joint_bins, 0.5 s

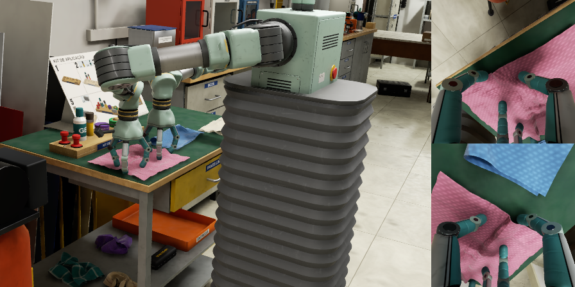R joints 71 3 -97 85 -138 98 55, 440 66 817, 0 -1 -100, -100 0 0, 68, tips 0 -41 147, 32 17 147, -42 25 146. L joints 78 46 -107 107 -130 81 42, 441 240 816, 0 0 -100, 100 0 0, 67, tips 0 39 146, 33 -19 146, -40 -25 146. Torso joints 403. Base. Camera -470 1428 1382, 44 -85 -31, -88 -48 6

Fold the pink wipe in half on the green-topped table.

128 128 128 128 128 128 128 99 128 128 128 127 128 128 128 128 128 128 128 128 128 128 128 128 0 128 111 124 113 137 123 145 138 122 128 128 128 128
